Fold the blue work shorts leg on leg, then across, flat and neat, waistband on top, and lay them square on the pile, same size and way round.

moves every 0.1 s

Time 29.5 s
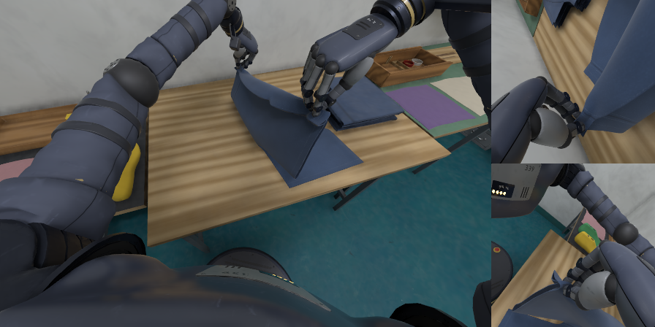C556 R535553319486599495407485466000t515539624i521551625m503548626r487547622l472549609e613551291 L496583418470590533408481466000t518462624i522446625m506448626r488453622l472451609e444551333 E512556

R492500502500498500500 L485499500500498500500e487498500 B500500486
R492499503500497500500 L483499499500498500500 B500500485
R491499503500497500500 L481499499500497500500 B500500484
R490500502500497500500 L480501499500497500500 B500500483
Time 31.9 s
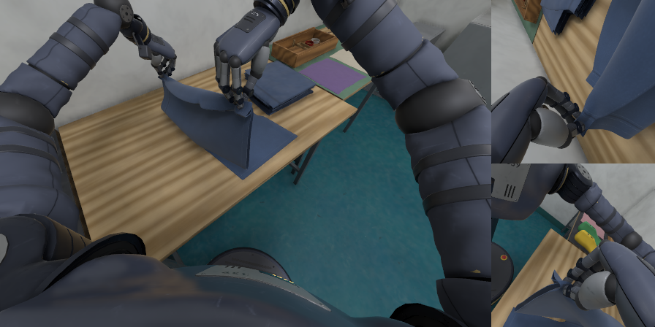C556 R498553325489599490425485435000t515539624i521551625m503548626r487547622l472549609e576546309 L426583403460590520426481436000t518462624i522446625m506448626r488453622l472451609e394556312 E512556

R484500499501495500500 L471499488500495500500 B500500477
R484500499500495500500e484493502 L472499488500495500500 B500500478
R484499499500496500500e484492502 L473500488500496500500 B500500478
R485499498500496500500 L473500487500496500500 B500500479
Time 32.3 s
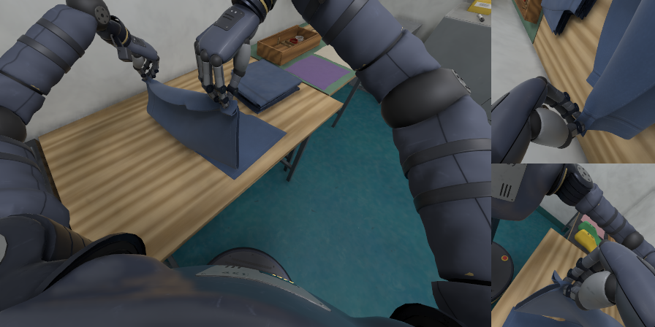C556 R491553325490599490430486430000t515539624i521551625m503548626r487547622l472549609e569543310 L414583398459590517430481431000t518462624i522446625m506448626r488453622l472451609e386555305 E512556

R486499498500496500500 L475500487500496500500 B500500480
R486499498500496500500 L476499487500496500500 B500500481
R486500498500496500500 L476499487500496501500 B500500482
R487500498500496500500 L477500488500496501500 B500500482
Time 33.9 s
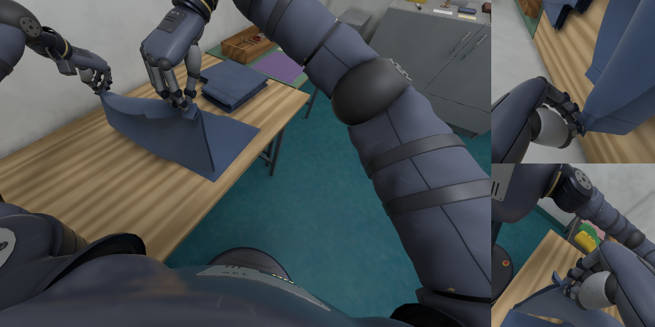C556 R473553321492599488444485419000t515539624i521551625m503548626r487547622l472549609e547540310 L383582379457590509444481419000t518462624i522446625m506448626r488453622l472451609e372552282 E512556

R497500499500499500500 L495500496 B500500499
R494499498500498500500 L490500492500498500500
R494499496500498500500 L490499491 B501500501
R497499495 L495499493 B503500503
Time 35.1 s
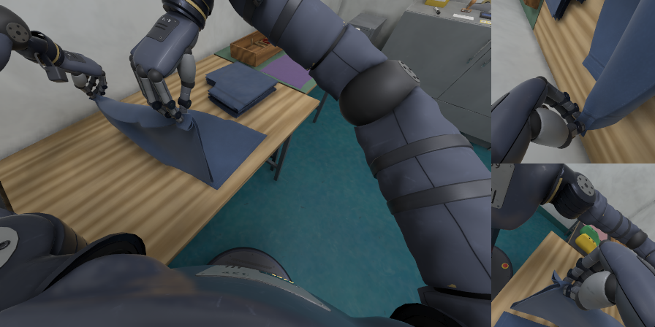C556 R472552313492599488443486419000t515539624i521551625m503548626r487547622l472549609e551541311 L384582372457590510443481420000t518462624i522446625m506448626r488453622l472451609e370551276 E512556

R506500488500503500500 L511500496500502500500 B515500516
R506499486500503500500 L512500495500503500500 B516500517
R507499487499503500500 L512500495500503500500 B516500517
R507500487499503500500 L513500496500503500500 B516500517
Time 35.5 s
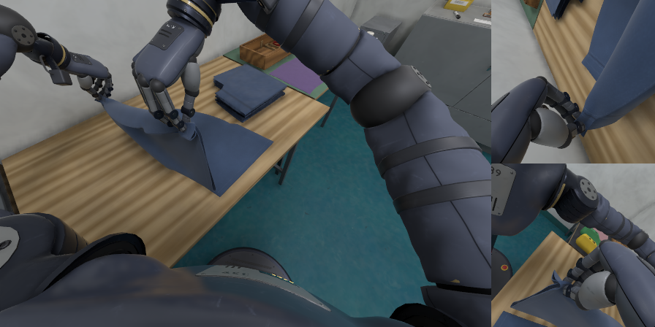C556 R475552308491599489439486422000t515539624i521551625m503548626r487547622l472549609e557543311 L389582370457590511440481422000t518462624i522446625m506448626r488453622l472451609e369550275 E512556

R507500487500503500500 L514499497500503500500 B516500517
R507499487500503500500 L514499497500503500500 B516500516
R507499488500503500500 L514500497500503500500 B515500516
R507500488500503500500 L514500497500503500500 B515500515
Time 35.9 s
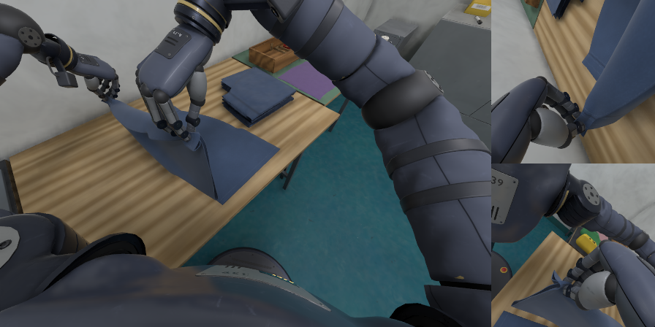C556 R478552302490599490435486425000t515539624i521551625m503548626r487547622l472549609e563544312 L396582369458590514436481426000t518462624i522446625m506448626r488453622l472451609e369551275 E512556

R506500488499503500500 L512500497500503500500 B514500514
R506499489499503500500 L512500497500503501500 B513500513
R506499491500503500500e510499499 L512500498500503501500 B511500512
R505500491500502500500e509498499 L511499499500503500500 B510500511
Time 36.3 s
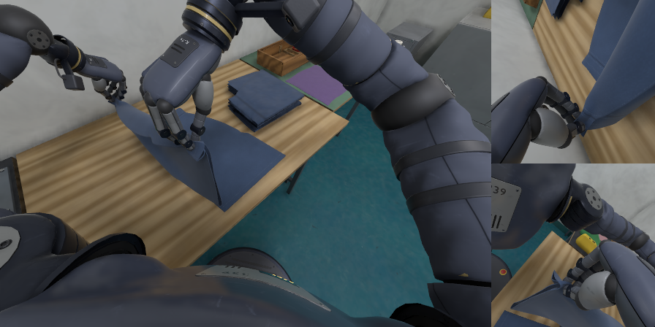C556 R480552298490599490432486428000t515539624i521551625m503548626r487547622l472549609e567545311 L401582368458589515433480428000t518462624i522446625m506448626r488453622l472451609e370551276 E512556

R505500492500502500500e508500499 L510499499500503500500 B508500509
R504500494500502500500e507500499 L509500500 B507500507
R504499496500502500500 L509500501500502500500 B505500505
R504499497500502500500 L508499502 B504500504
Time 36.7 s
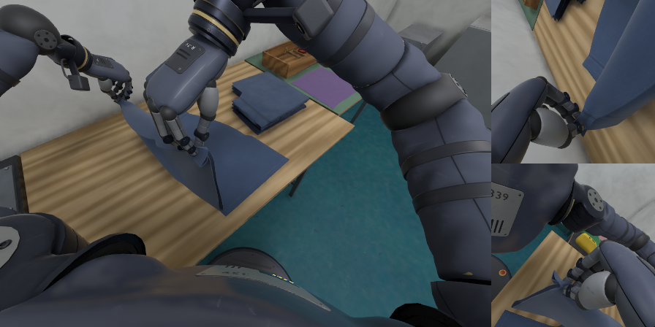C556 R482552295490599490430486430000t515539624i521551625m503548626r487547622l472549609e570545310 L405582368459589517430481431000t518462624i522446625m506448626r488453622l472451609e370551278 E512556

R503499498 L506499501500501500500
R502499499 L504499502
R502500500500501500500 L504500502500501500500
R502500500
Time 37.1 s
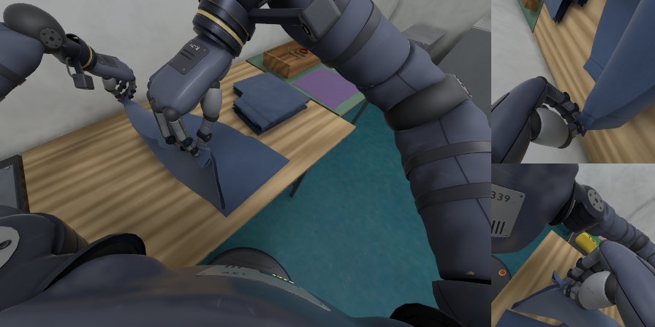C556 R483552295489599490429486431000t515539624i521551625m503548626r487547622l472549609e572545310 L407582369459590517430481432000t518462624i522446625m506448626r488453622l472451609e371552280 E512556

L501500501
hold
hold
hold
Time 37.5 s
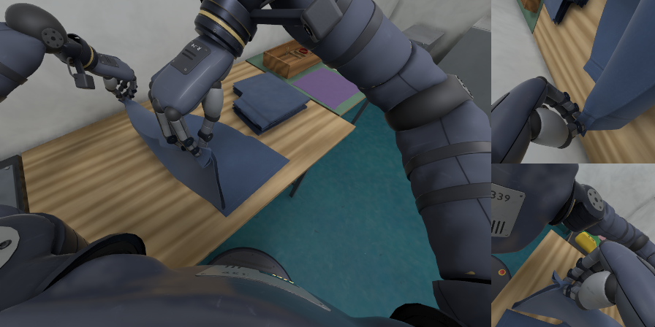C556 R483552295489599490429486431000t515539624i521551625m503548626r487547622l472549609e572545310 L407582370459590517429481432000t518462624i522446625m506448626r488453622l472451609e371552280 E512556

hold
hold
hold
R502500501 L501500500500500501500
R510502508497500503500 L505500503497500504500
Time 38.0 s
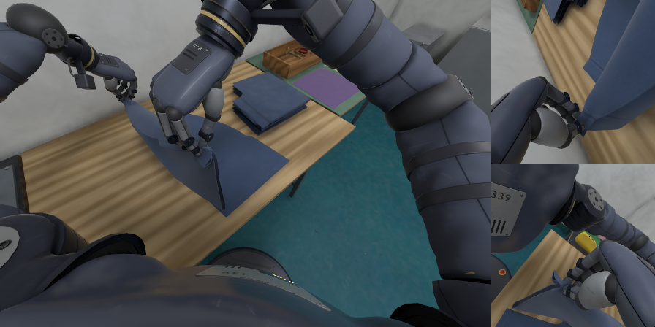C556 R484553296489599490429485431000t515539624i521551625m503548626r487547622l472549609e572545310 L408582370458589516430479432000t518462624i522446625m506448626r488453622l472451609e372552280 E512556

R519505516494500506500 L510500507494500506500
R524507520494500505500 L513502511494500506500
R524507521496500504500 L513504512496500505500
R521508519497500503500 L512505511497500504500
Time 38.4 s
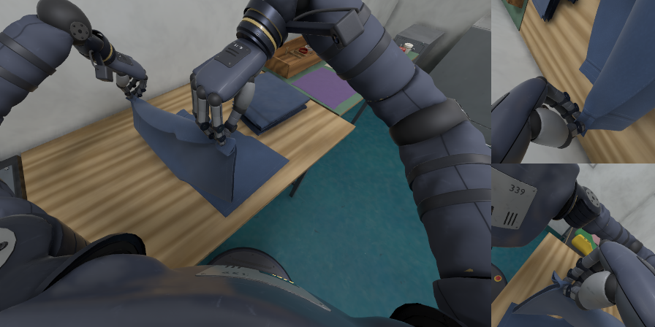C556 R493556304481597482430474433000t515539624i521551625m503548626r487547622l472549609e579554309 L412584374451587509432468434000t518462624i522446625m506448626r488453622l472451609e376554290 E512556

R519510518498500502500 L511505510497500503500
R520511519498500502500e513511495 L511506510496500503500
R521512519497500503500e513509495 L511506511495500503500
R521514518497500503500 L511507511495499502500
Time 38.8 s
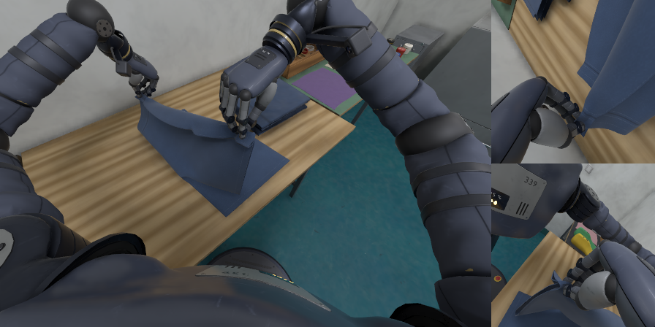C556 R502561313477595478432468434000t514539624i521551625m503548626r487547622l472549609e585559307 L417586379448585503433461436000t518462624i522446625m506448626r488453622l472451609e382556300 E512556

R519515517497500502500 L511508510495499502500
R518516516498500502500 L510509510495499502500
R518517516498500503500 L509509510495499501500
R517518516497500503500 L510510509495499501500
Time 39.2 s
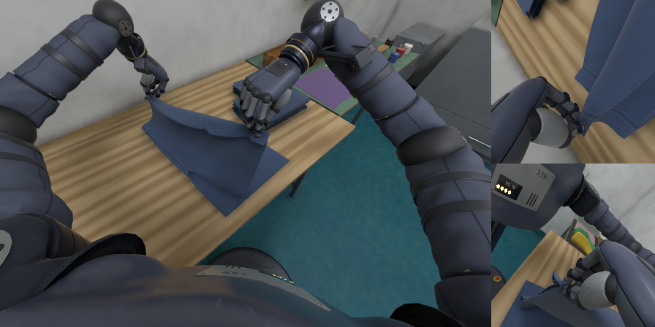C556 R509568320473593475433463436000t514539624i521551625m503548626r487547622l472549609e589565304 L421590383446584495435455438000t518462624i522446625m506448626r488453622l472451609e389557307 E512556

R517519515497500502500 L510510508495498502500
R516521514498500502500 L508511508495498502500
R515522513498500502500 L507512508495499502500
R514522513497500503500 L507512508495499502500
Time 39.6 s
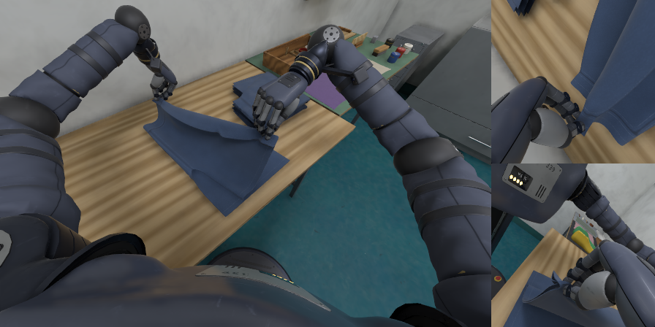C556 R516577326470591471434458437000t514539624i521551625m503548626r487547622l472549609e591571303 L425595386444582487438448441000t518462624i522446625m506448626r488453622l472451609e395558314 E512556

R513523512497500503500e502508497 L507512507495498502500
R512524511498499502500 L507513507495498502500
R511525510498500502500 L506514506495499502500
R510526509497500503500 L505514505495499502500
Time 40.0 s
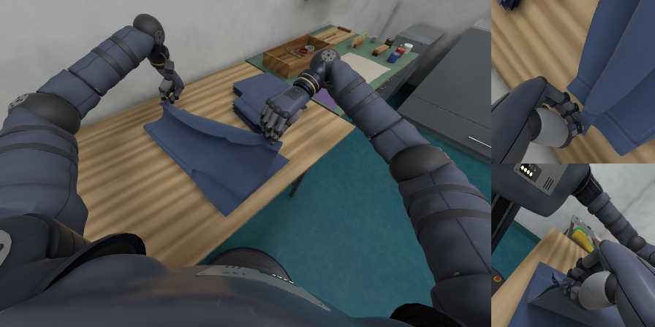C556 R521590331465587466437451439000t514539624i521551625m503548626r487547622l472549609e590577301 L428602389442578478441441444000t518462624i522446625m506448626r488453622l472451609e404560320 E512556

R510526508497500503500 L505514505495498502500
R508527507498500502500 L505515505495498502500
R507526506498500502500 L504514504496498501500
R504515504 L502508502498499501500
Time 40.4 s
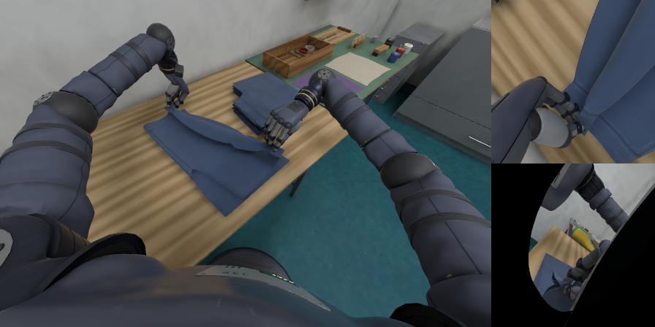C556 R524600334462585464438447441000t514539624i521551625m503548626r487547622l472549609e589580300 L429607390441576472444437446000t518462624i522446625m506448626r488453622l472451609e409562322 E512556

R501504501
L499500500500500500500
hold
hold
hold
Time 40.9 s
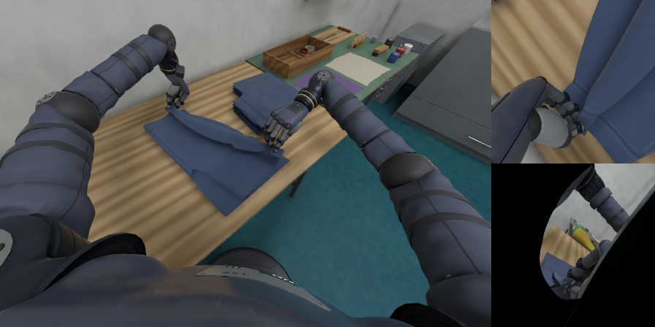C556 R524600334462585464438448441000t514539624i521551625m503548626r487547622l472549609e588581300 L429608391441576472444437446000t518462624i522446625m506448626r488453622l472451609e410562323 E512556

L500499499
L500499499
hold
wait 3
R496496495501500499500 L497497497501500499500
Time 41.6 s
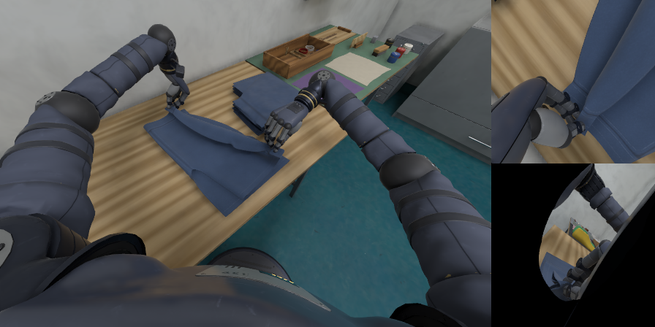C556 R524600334462585464438448441000t514539624i521551625m503548626r487547622l472549609e588581300 L429608391441576472444437446000t518462624i522446625m506448626r488453622l472451609e409562323 E512556

R492491491 L495494495502500498500
R489487489502500498500 L493493493502500498500
R487486488502500498500e505494500 L492493493503500497500
R485484486502500498500 L491492492503501497500
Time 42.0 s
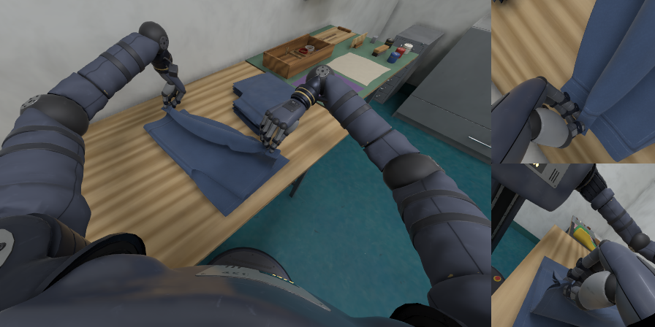C556 R520595330465587466437451439000t514539624i521551625m503548626r487547622l472549609e590580300 L427605388444579475442441444000t518462624i522446625m506448626r488453622l472451609e404562319 E512556

R484483485502500497500 L491490491503501497500
R483481484503500497500 L490489490504500496500
R482480483503500497500 L489488490504500496500
R481480481503500497500 L488488490504500496500
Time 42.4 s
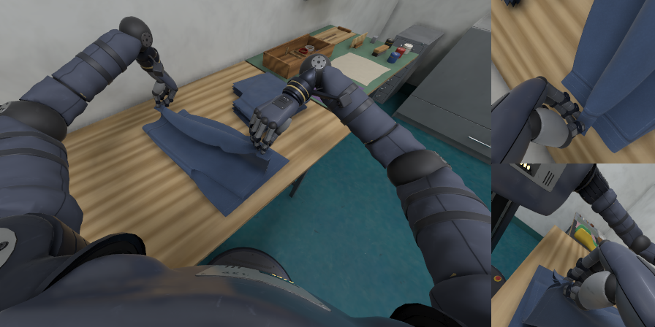C556 R512587323469590470435457437000t514539624i521551625m503548626r487547622l472549609e591577300 L423601384448583480439447441000t518462624i522446625m506448626r488453622l472451609e395561313 E512556

R481479481503500497500 L489489489505500496500
R480478481503500496500 L488488488505500496500
R479477480503500496500 L488487488504500495500
R479477479504500497500e494483508 L487487489504500495500e483492481
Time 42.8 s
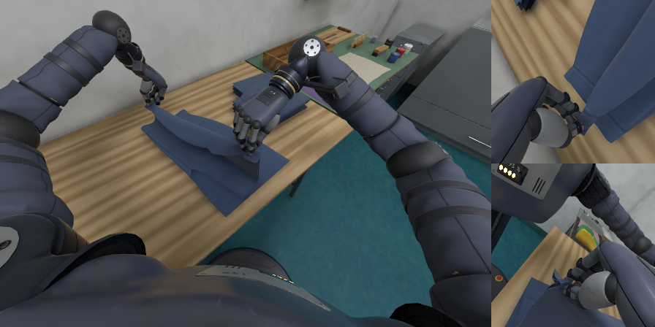C556 R504578314475593475433464435000t514539624i521551625m503548626r487547622l472549609e588572303 L418596379454588486435456438000t518462624i522446625m506448626r488453622l472451609e387560305 E512556

R479478480504500497500 L487488489505500496500
R480478480503500497500 L488487488505500496500
R480478480503500497500 L489488488504501495500
R481479481503500497500 L489489489504501495500
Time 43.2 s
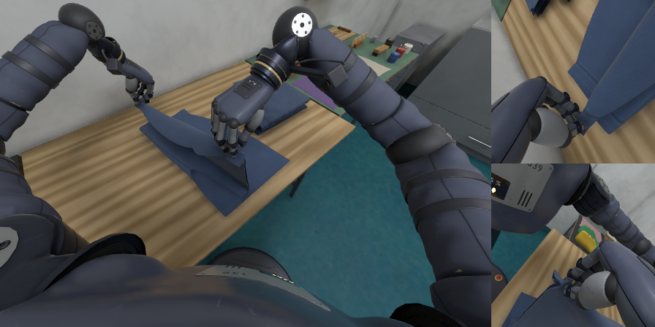C556 R495568306479596480431471433000t514539624i521552625m503548626r487547622l472549609e583564307 L413590375459591493432465435000t518462624i522446626m506448626r488453622l472451609e380557296 E512556

R482480483503500497500 L489489490504500496500
R483482484503500497500 L490489491504500497500
R484483484503500497500 L491490491504500496500
R486484485502500497500e488481504 L491491491503500497500
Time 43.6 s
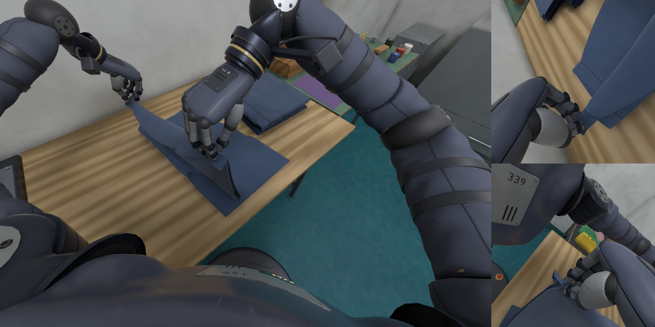C556 R487560299484598485430478432000t514539624i521552625m503548626r487547622l472549609e577556309 L409586370465594499430474433000t518462624i522445626m506448626r488453622l472451609e375555288 E512556

R487485487502500498500e489481503 L492492493503500497500
R488487489502500498500 L494493494503500497500
R491490491 L494494495502500498500
R495494494 L496496497
